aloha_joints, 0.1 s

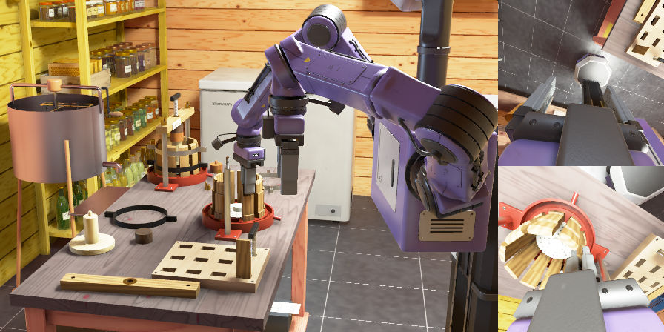R joints 148 -3 -28 116 39 -45 123, 422 -396 118, 1 0 -100, -41 91 0, 10. L joints 161 56 52 121 -9 -117 93, 360 221 341, 0 0 -100, 0 -100 0, 94. Torso joints 700. Base. Camera 446 1389 712, -1 -96 -28, -100 1 0
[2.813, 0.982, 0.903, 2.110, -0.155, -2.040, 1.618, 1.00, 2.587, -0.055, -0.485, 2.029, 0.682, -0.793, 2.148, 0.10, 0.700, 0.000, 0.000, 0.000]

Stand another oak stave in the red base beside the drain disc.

[2.814, 0.983, 0.903, 2.110, -0.155, -2.041, 1.618, 1.00, 2.585, -0.054, -0.484, 2.029, 0.682, -0.791, 2.147, 0.24, 0.700, 0.000, 0.000, 0.000]
